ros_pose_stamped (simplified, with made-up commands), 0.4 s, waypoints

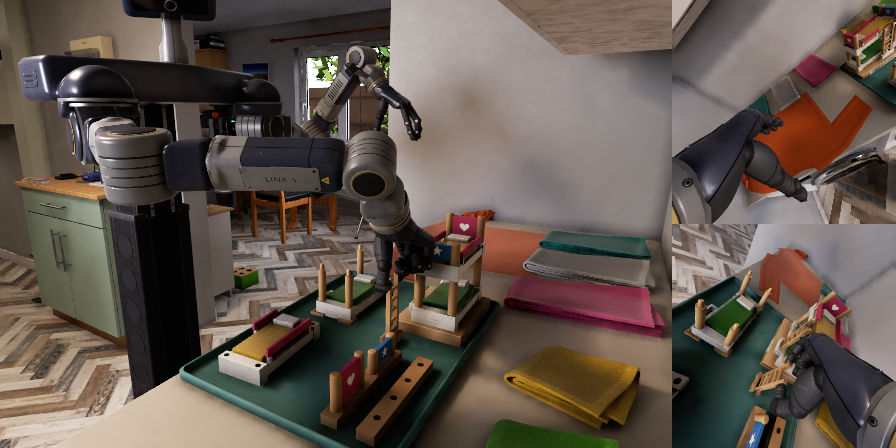R 608 -66 101, 0 0 -100, 0 100 0, 18, tips 17 22 106, 17 68 107, 6 44 72, -9 40 64, -21 39 58. L 350 454 311, 0 0 -100, -100 0 0, 96, tips 15 12 123, 21 -106 124, 4 -106 125, -13 -107 122, -28 -104 102. Base. Camera 888 -669 374, -53 81 -25, 84 54 -1
right_pose: {position: {x: 0.6079, y: -0.0659, z: 0.1012}, orientation: {x: -0.001, y: 1.000, z: 0.000, w: 0.002}}
right_gripper: {position: 0.0184}
right_thumb: {thumb_x: 0.0166, thumb_y: 0.0222, thumb_z: 0.1061}
right_index: {index_x: 0.0172, index_y: 0.0677, index_z: 0.1070}
right_middle: {middle_x: 0.0063, middle_y: 0.0435, middle_z: 0.0724}
right_ring: {ring_x: -0.0095, ring_y: 0.0403, ring_z: 0.0642}
right_little: {little_x: -0.0214, little_y: 0.0391, little_z: 0.0581}
left_pose: {position: {x: 0.3501, y: 0.4541, z: 0.3108}, orientation: {x: 0.708, y: -0.707, z: -0.001, w: 0.001}}
left_gripper: {position: 0.0960}
left_thumb: {thumb_x: 0.0151, thumb_y: 0.0120, thumb_z: 0.1231}
left_index: {index_x: 0.0211, index_y: -0.1057, index_z: 0.1242}
left_middle: {middle_x: 0.0040, middle_y: -0.1062, middle_z: 0.1253}
left_ring: {ring_x: -0.0125, ring_y: -0.1069, ring_z: 0.1216}
left_little: {little_x: -0.0281, little_y: -0.1044, little_z: 0.1022}
base: {forward: 0.0000, left: 0.0000, turn_left: 0.000}

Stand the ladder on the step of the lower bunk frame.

right_pose: {position: {x: 0.6083, y: -0.0654, z: 0.1064}, orientation: {x: -0.001, y: 1.000, z: 0.000, w: 0.002}}
right_gripper: {position: 0.0026}
right_thumb: {thumb_x: 0.0167, thumb_y: 0.0269, thumb_z: 0.1052}
right_index: {index_x: 0.0182, index_y: 0.0627, index_z: 0.1060}
right_middle: {middle_x: 0.0063, middle_y: 0.0435, middle_z: 0.0685}
right_ring: {ring_x: -0.0104, ring_y: 0.0402, ring_z: 0.0603}
right_little: {little_x: -0.0208, little_y: 0.0396, little_z: 0.0543}
left_pose: {position: {x: 0.3500, y: 0.4541, z: 0.3108}, orientation: {x: 0.708, y: -0.707, z: -0.001, w: 0.000}}
base: {forward: -0.0001, left: 0.0000, turn_left: 0.000}
